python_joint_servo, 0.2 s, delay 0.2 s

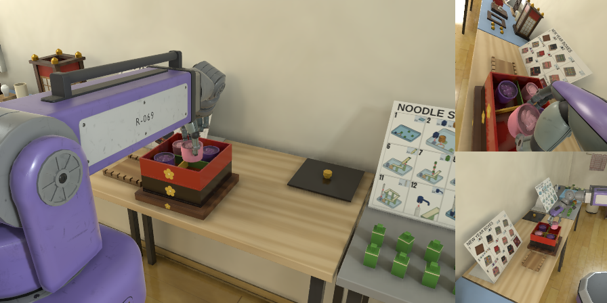R joints -4 84 19 28 -59 -52, 610 129 179, 0 -1 -100, 68 74 -1, 52, tips 15 13 122, 24 81 123, 6 80 123, -8 30 68, -17 31 61. Torso joints 691. Base. Camera -148 -381 619, 79 42 -45, 47 -88 0
arm.servo_j([-0.077, 1.472, 0.019, 0.488, -1.030, -0.913])
arm.gripper.move(0.052)
arm.move_thumb(0.015, 0.013, 0.122)
arm.move_index(0.024, 0.081, 0.123)
arm.move_middle(0.006, 0.080, 0.123)
arm.move_ring(-0.008, 0.030, 0.068)
arm.move_little(-0.017, 0.031, 0.061)
torso.move(0.691)
base.move(0.000, 0.000, 0.000)

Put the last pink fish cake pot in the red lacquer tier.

arm.servo_j([-0.079, 1.399, 0.023, 0.505, -0.960, -0.955])
arm.gripper.move(0.037)
arm.move_thumb(0.015, 0.020, 0.121)
arm.move_index(0.024, 0.075, 0.123)
arm.move_middle(0.006, 0.076, 0.122)
arm.move_ring(-0.009, 0.030, 0.065)
arm.move_little(-0.016, 0.031, 0.060)
